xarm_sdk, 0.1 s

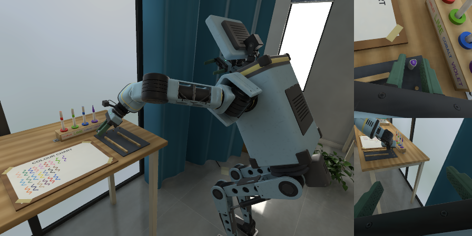R 435 -93 300, 46 86 -24, 86 -36 36, 110. L 583 599 21, 27 66 -70, 93 -37 1, 26. Base. Camera -231 972 472, 60 -70 -40, -74 -67 6
right.set_servo_cartesian([434.6, -92.7, 300.0, 123.8, -64.1, 120.9])
right.set_gripper_position(850)
left.set_servo_cartesian([583.4, 598.7, 21.4, 179.5, -45.7, 68.5])
left.set_gripper_position(201)
base.move(0.0, 0.0, 0.0)

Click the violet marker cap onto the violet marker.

right.set_servo_cartesian([434.5, -92.5, 299.9, 123.8, -64.1, 120.9])
left.set_servo_cartesian([583.5, 598.8, 20.3, 179.5, -45.7, 68.5])
left.set_gripper_position(0)
